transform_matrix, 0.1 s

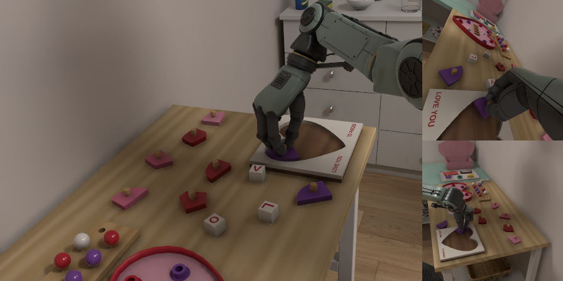R 449 -97 46, 0 0 -100, 34 94 0, 3, tips 20 44 148, 31 69 150, 8 64 149, -14 51 69. Base. Camera -21 588 561, 61 -61 -51, -75 -65 -13
matrix: -0.942 0.336 -0.001 0.449 0.336 0.942 0.002 -0.097 0.002 0.002 -1.000 0.046; gripper: 0.003; thumb: 0.020 0.044 0.148; index: 0.031 0.069 0.150; middle: 0.008 0.064 0.149; ring: -0.014 0.051 0.069
base: 0.000 0.000 0.000

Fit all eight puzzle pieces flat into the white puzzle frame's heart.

matrix: -0.942 0.336 -0.001 0.449 0.336 0.942 0.002 -0.094 0.002 0.002 -1.000 0.044; gripper: 0.000; thumb: 0.020 0.049 0.147; index: 0.030 0.066 0.149; middle: 0.007 0.062 0.148
